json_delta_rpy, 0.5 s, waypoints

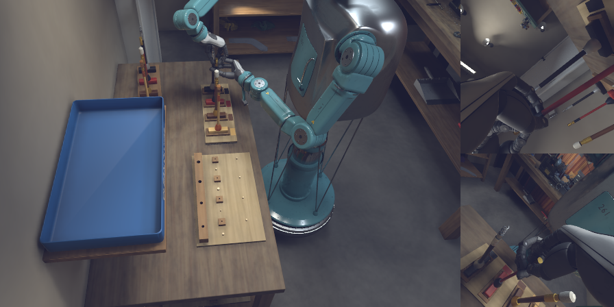R 436 -122 245, 0 -1 -100, -99 -14 0, 5, tips 15 39 125, 24 55 126, 6 64 125. L 438 -138 203, 97 -26 0, 26 96 -11, 0, tips 11 -29 124, 20 -38 111, 5 -40 110. Base. Camera 536 1050 1104, -10 -63 -77, -99 11 4

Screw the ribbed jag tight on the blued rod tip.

{"right": {"position": {"x": -0.6, "y": -0.7, "z": -0.1}, "rotation": {"roll": 0.1, "pitch": -0.3, "yaw": -28.8}, "grip": 0.00, "thumb": {"thumb_x": 1.1, "thumb_y": 9.2, "thumb_z": -3.7}, "index": {"index_x": -2.0, "index_y": -4.9, "index_z": -1.9}, "middle": {"middle_x": 0.0, "middle_y": -5.0, "middle_z": -2.0}}, "left": {"position": {"x": -0.4, "y": 0.4, "z": 0.1}, "thumb": {"thumb_x": 2.6, "thumb_y": -16.4, "thumb_z": -3.8}, "index": {"index_x": -1.6, "index_y": 7.1, "index_z": -5.8}, "middle": {"middle_x": 1.5, "middle_y": 6.2, "middle_z": -4.9}}, "base": {"forward": 0.0, "left": 0.2, "turn_left": 0.0}}
